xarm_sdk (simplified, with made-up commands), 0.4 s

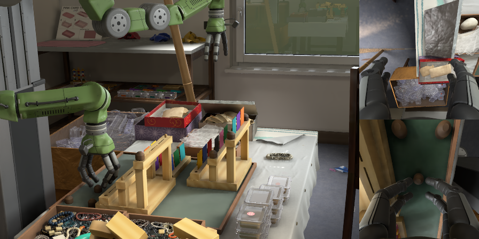R 244 -76 34, 0 0 -100, -100 -3 0, 26, tips 18 -20 147, 18 21 147, -18 21 147, -18 -22 147. L 383 668 294, 0 0 -100, 0 -100 0, 126, tips 18 74 147, 18 -74 147, -18 -74 147, -18 74 147. Base. Camera 980 -1340 621, -34 90 -27, 94 35 -3
right.set_servo_cartesian([243.8, -76.0, 34.3, -180.0, -0.1, -88.2])
right.set_gripper_position(172)
right.move_thumb(18.4, -20.5, 146.8)
right.move_index(18.4, 21.1, 146.6)
right.move_middle(-18.4, 21.1, 147.0)
right.move_ring(-18.4, -21.8, 146.9)
left.set_servo_cartesian([382.6, 667.7, 294.0, 179.9, 0.1, 0.0])
left.set_gripper_position(850)
left.move_thumb(18.4, 74.0, 146.6)
left.move_index(18.4, -74.1, 146.5)
left.move_middle(-18.4, -74.1, 146.5)
left.move_ring(-18.4, 74.1, 146.5)
base.move(0.0, 0.0, 0.0)

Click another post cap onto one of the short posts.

right.set_servo_cartesian([244.3, -75.7, 25.9, -180.0, 0.0, -88.2])
right.set_gripper_position(33)
right.move_thumb(18.4, -11.4, 143.8)
right.move_index(18.4, 8.3, 142.7)
right.move_middle(-18.4, 7.4, 142.7)
right.move_ring(-18.4, -8.9, 142.9)
left.set_servo_cartesian([382.9, 667.8, 293.8, 179.9, 0.1, 0.0])
